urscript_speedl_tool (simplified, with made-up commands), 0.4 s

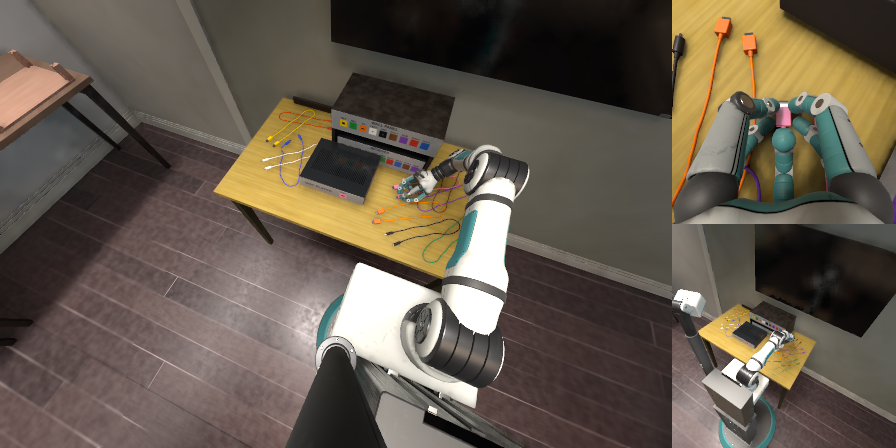R 302 859 543, -70 70 -17, 41 58 71, 26, tips 0 -22 147, 21 -7 147, 12 16 147, 12 -17 93, -19 -6 147. Base. Camera 1637, 0 91 42, 100 0 0

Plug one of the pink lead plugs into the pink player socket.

speedl(in_tool([0.000, 0.000, 0.000, 0.00, 0.00, 0.00]), a=5)
rq_move(248)
set_thumb([0.000, 0.007, 0.000])
set_index([-0.007, 0.002, 0.000])
set_middle([-0.021, -0.030, -0.022])
set_ring([0.000, 0.000, 0.000])
set_little([0.034, 0.014, -0.022])
set_base([0.000, 0.000, 0.000])
